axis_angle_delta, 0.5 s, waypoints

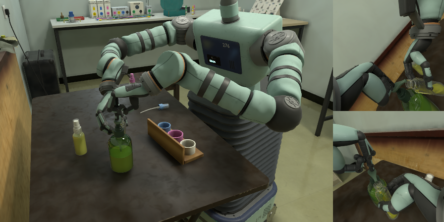R 635 40 843, -18 71 -68, 97 3 -22, 25, tips 13 19 104, 18 57 105, 4 57 105. L 661 85 901, 30 -18 -94, -81 47 -35, 0, tips 18 -37 68, 15 -40 104, 5 -37 63. Base. Camera 971 662 1235, -57 -69 -44, -77 64 -1

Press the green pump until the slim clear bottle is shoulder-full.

right position: -0.1 0.1 -0.1; rotation: -0.55 0.73 0.40 0.1; gripper: 1.0; thumb: 0.2 2.6 -0.9; index: -0.1 -1.7 -0.6; middle: 0.0 -0.9 -0.3
left position: -0.1 0.1 1.7; rotation: 0.67 0.74 0.11 0.4; thumb: 0.0 -0.1 0.0; index: -0.1 -0.1 0.0; middle: 0.0 0.0 0.0
base: 0.0 0.0 0.0
